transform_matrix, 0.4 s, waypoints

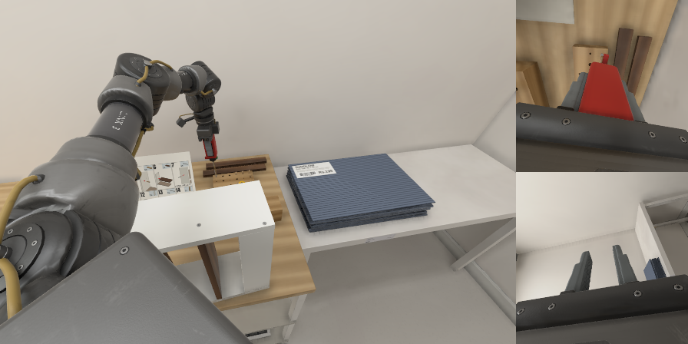R 248 -610 320, 99 -15 0, 0 0 -100, 32. L 554 631 187, 2 -1 -100, 77 63 1, 42. Base. Head 38 42. Camera 115 51 696, 59 46 -67, 61 -79 0
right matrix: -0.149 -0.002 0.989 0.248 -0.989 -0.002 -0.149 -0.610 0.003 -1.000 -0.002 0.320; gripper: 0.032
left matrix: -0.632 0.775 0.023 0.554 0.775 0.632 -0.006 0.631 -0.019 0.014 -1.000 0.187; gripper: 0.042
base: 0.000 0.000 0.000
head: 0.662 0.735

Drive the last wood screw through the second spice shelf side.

right matrix: -0.149 -0.002 0.989 0.249 -0.989 -0.003 -0.149 -0.610 0.003 -1.000 -0.002 0.320
left matrix: -0.632 0.775 0.021 0.554 0.775 0.632 -0.009 0.630 -0.020 0.010 -1.000 0.185; gripper: 0.032
